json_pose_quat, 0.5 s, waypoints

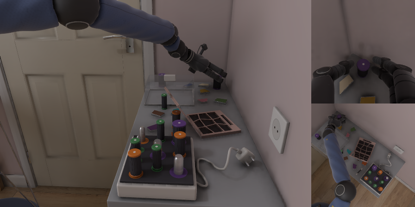R 1105 327 67, 74 34 -57, 42 -91 0, 47, tips 0 -35 176, 15 35 178, -15 34 178. Base. Camera 833 -799 441, -2 91 -41, 100 0 -3
{"arm": {"position": [1.105, 0.327, 0.067], "rotation": [0.100, -0.867, -0.191, -0.450], "gripper": 0.047, "thumb": [0.000, -0.035, 0.176], "index": [0.015, 0.035, 0.178], "middle": [-0.015, 0.034, 0.178]}, "base": [0.000, 0.000, 0.000]}

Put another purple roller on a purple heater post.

{"arm": {"position": [1.104, 0.327, 0.050], "rotation": [0.099, -0.866, -0.191, -0.451], "gripper": 0.044, "thumb": [0.000, -0.032, 0.177], "index": [0.015, 0.031, 0.178], "middle": [-0.015, 0.031, 0.178]}, "base": [-0.001, 0.000, 0.000]}
